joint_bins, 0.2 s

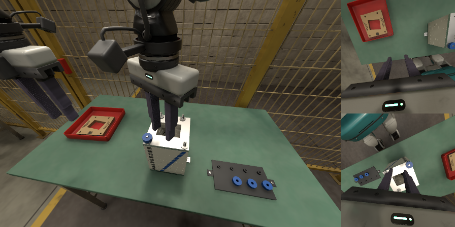R joints 143 5 -114 95 -37 75 111, 350 25 246, 0 1 -100, 65 76 1, 39. L joints 129 61 -101 106 -65 107 -141, 388 307 262, 0 0 -100, -14 -99 0, 46. Torso joints 345. Base. Head 1 41. Camera 154 2 473, 76 1 -65, 2 -100 0

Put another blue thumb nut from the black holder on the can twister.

123 165 134 162 108 132 73 77 128 128 128 128 128 128 128 91 128 128 128 128 128 128
